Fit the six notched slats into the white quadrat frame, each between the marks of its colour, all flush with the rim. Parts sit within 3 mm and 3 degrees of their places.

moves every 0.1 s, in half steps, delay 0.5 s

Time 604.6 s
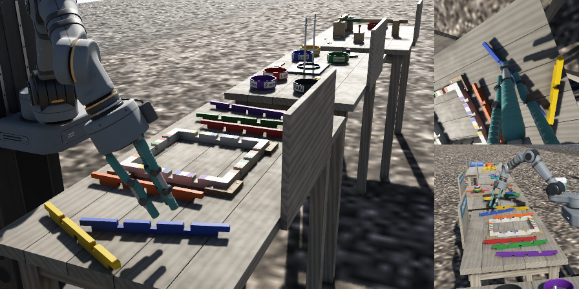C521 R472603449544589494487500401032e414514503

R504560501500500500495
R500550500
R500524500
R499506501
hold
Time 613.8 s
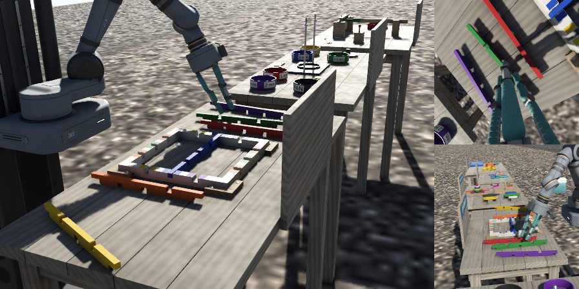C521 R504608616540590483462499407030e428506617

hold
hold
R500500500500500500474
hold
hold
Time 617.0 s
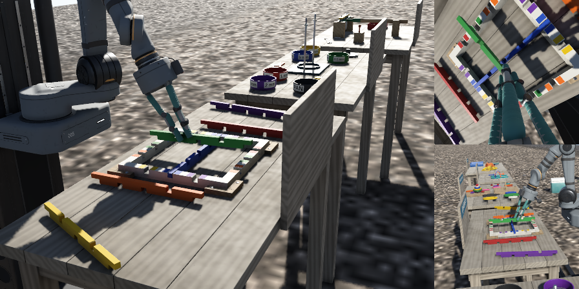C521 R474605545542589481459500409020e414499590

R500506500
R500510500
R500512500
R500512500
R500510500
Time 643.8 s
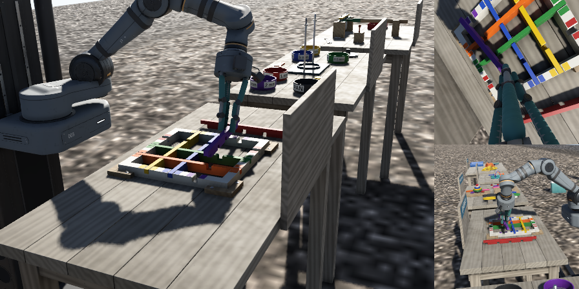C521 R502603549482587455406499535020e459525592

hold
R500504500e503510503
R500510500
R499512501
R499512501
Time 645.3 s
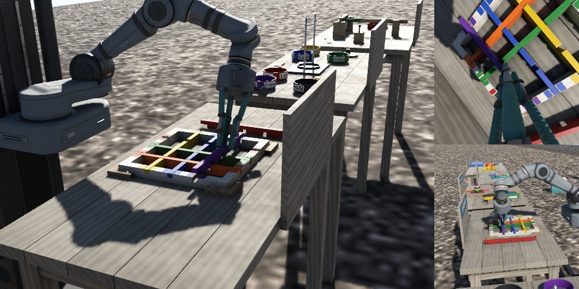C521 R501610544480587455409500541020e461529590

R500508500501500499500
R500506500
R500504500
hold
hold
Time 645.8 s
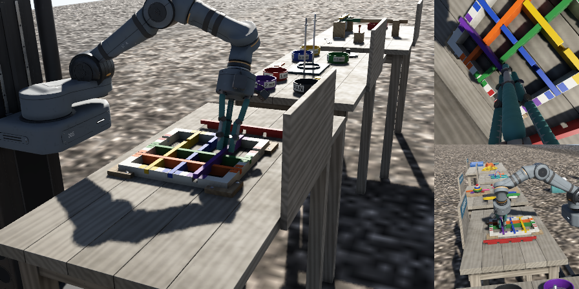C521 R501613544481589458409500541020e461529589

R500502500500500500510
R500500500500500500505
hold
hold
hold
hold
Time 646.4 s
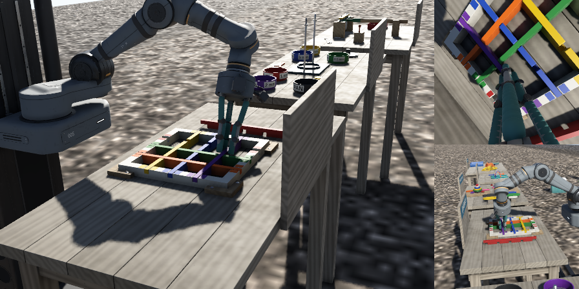C521 R501614544482589458409500541020e461529589

hold
R500472500
R501446504501496499507
R505442526516478487500
R508458548530456476500
R512472561531444463500
R516484565530440454500
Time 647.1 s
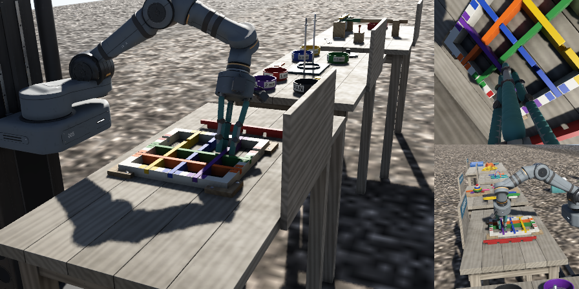C521 R501614544481589458409500541025e461528589

R518490567524438451500
R518490567513438456500
R515492567500440466500
R512498572490438487500e472500522
R509504575480438511500
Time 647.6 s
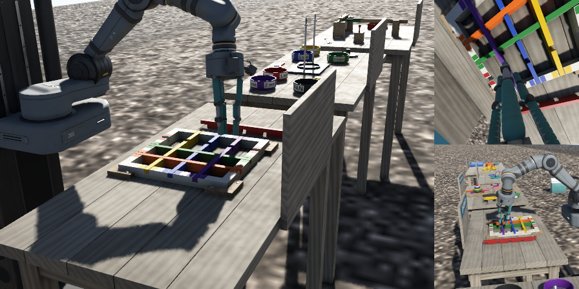C521 R504602555512596475402515510032e439513593

R509510581477436537500
R505514576478438552500
R502520568485438556500
R502526562494442551500
R504530547501458533500
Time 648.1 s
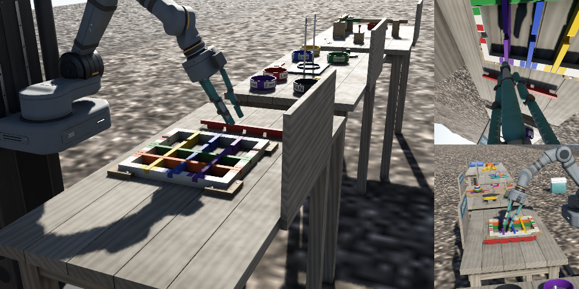C521 R507600573544590497419539457032e427509598

R503530531504474516500
R498518516503488503500
hold
hold
R500500497500500500500
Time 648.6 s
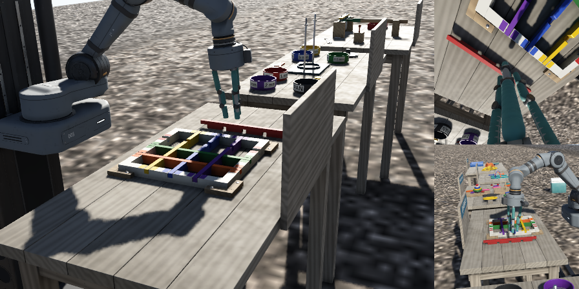C521 R509605592504600498448500415032e450518600

hold
R500502500
R500512500
R499522501500500500497
R499524501
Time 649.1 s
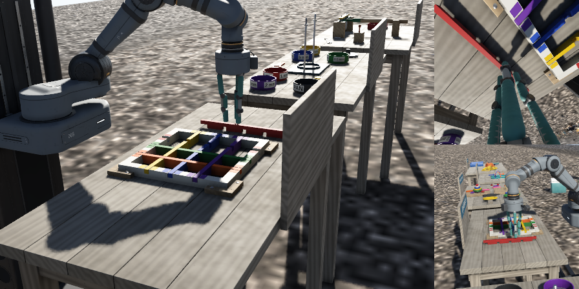C521 R509608595500600500455500411032e452519601

R501522501500500500495
R501518501
R500512500
R500506500
R500502500
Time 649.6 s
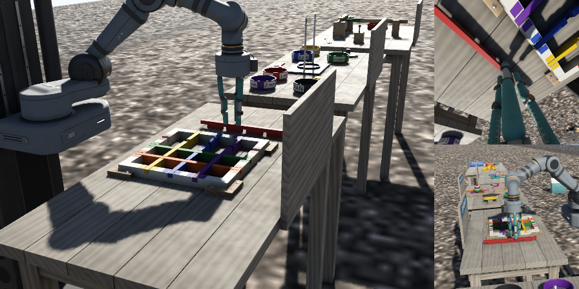C521 R508612595500600499456500410029e453520601

hold
R500500500500498500474
hold
R500500500500500500500
hold
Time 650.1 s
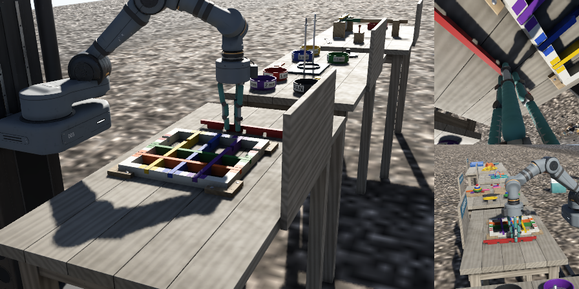C521 R508615595500600499455500410026e453521601

hold
hold
hold
hold
R500470500
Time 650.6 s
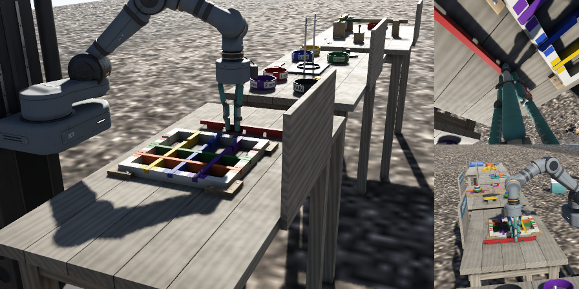C521 R509615595500600499456500410021e453521601

R497442497
R483438477
R465452453500500500500
R450470429501498499500
R440482416e452476471
R434492410500498500500
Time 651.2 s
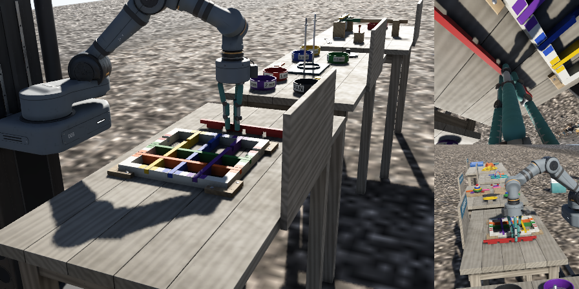C521 R509611595500600499456500410020e452518601

R434500413497498500500
R439510415
R444516423500500500500
R459522442500498500500
R475524466
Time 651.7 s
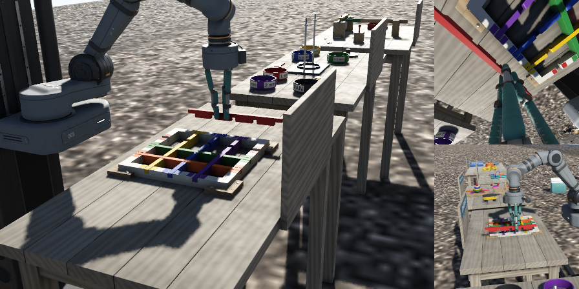C521 R497601579502600501457502410020e440511594

R489516486
hold
hold
hold
hold
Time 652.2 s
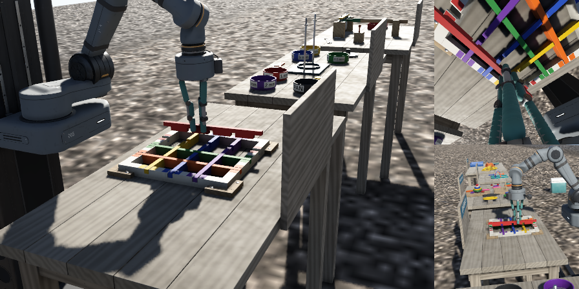C521 R483605560504600500459502409020e434508587

R500504500499500499500
R500508500
R501510501
R501512501
R500512500
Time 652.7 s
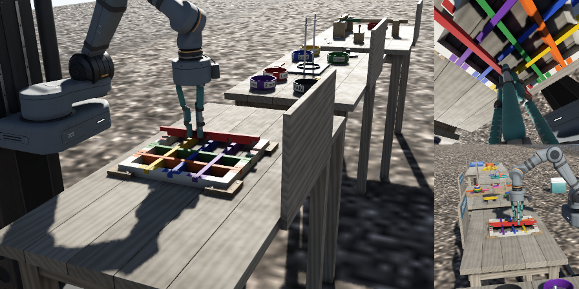C521 R482606559503600500459501409020e434508587

R500510500
R500510500
R500510500
R499510501
R499510501
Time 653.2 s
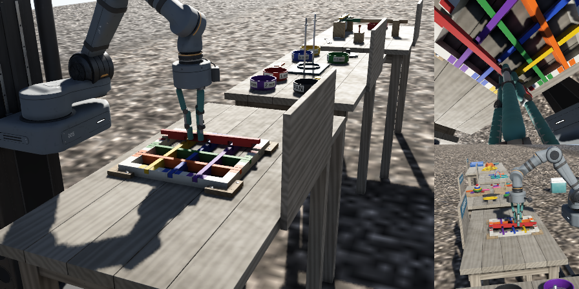C521 R482609559503600499459501409020e434509587

R500510500501500501500
R500510500
R501510499501500504500
R500508500
R500508500
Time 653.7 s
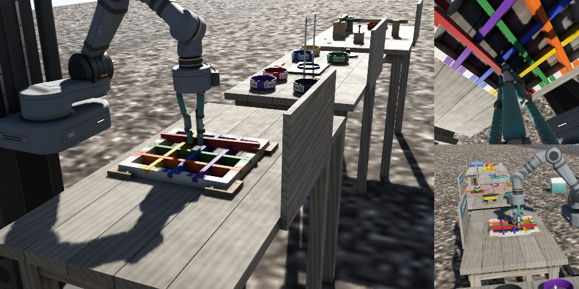C521 R482612559504600499459501409020e435510586

R500506500
R500504500501500501500
hold
R501502499500500500500
hold
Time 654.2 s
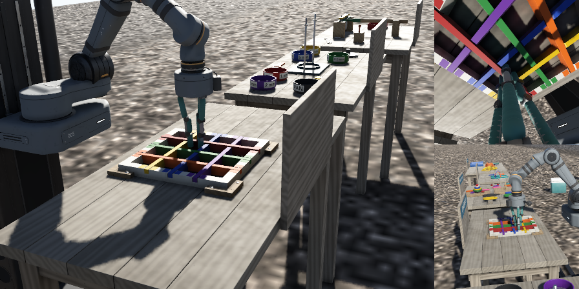C521 R482615559501600500459501409020e438511585

hold
R500502500500500500510
R500500500500500500505
hold
hold
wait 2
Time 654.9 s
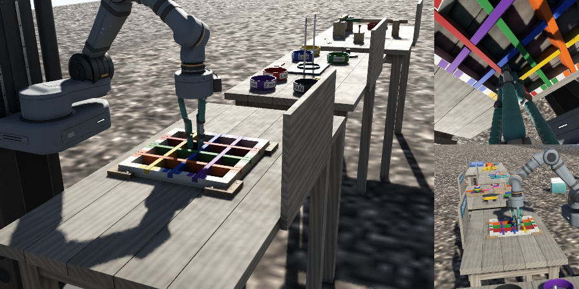C521 R482615559501600501458501409020e438511584

R500478500
R500452500500500500526
R499426499500500497500
R499408499500500494540
R497392500497500486540
R494386503495500474540
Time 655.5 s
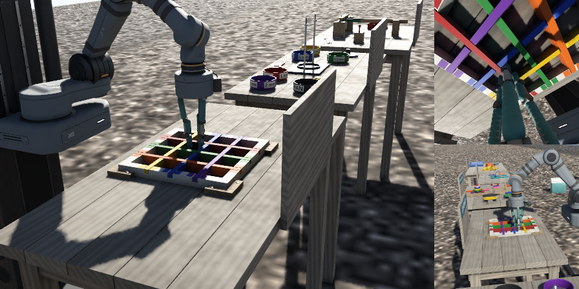C521 R482615559500600501458501409025e437511585

R487396504490500456540
R484420504491500445540
R487456504491500453540
R494486500493500470540
R499500499497500486540
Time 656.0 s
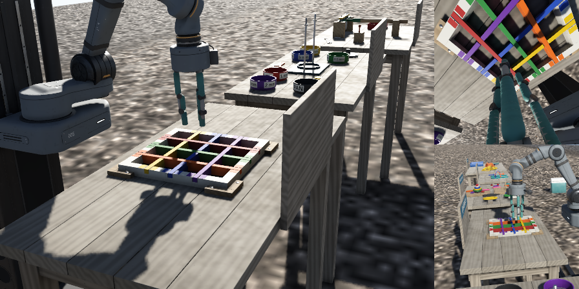C521 R482591559509600499459503409053e424503591

R499500499499500496535
R500500500
hold
hold
hold
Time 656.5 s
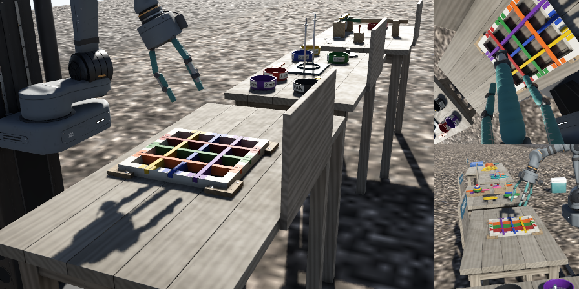C521 R479577560546589492462511408098e403499605

hold
hold
hold
hold
hold
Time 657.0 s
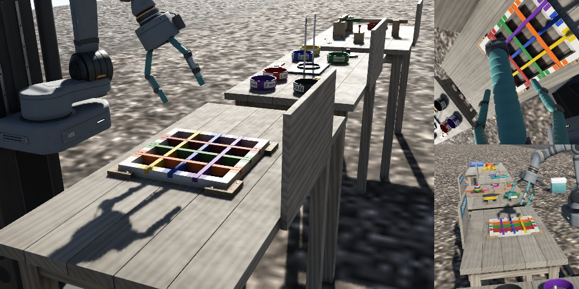C521 R479577560546588491462511408128e403499605

hold
hold
hold
hold
hold
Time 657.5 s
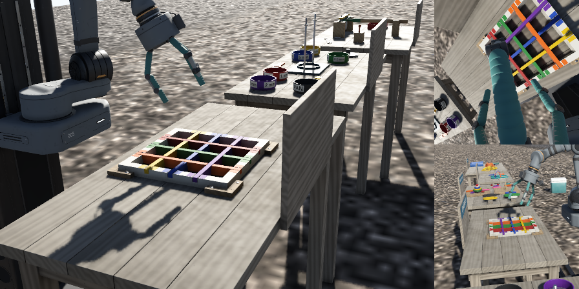C521 R479577560546588491462511408128e403499605

hold
hold
hold
hold
hold
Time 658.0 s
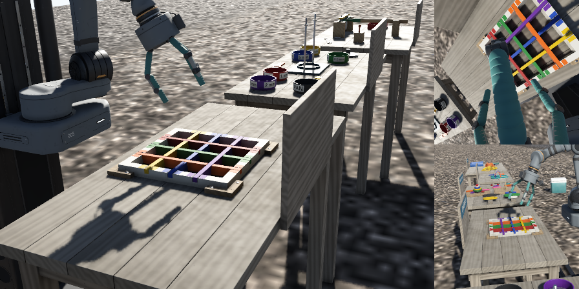C521 R479577560546588491462511408128e403499605

done
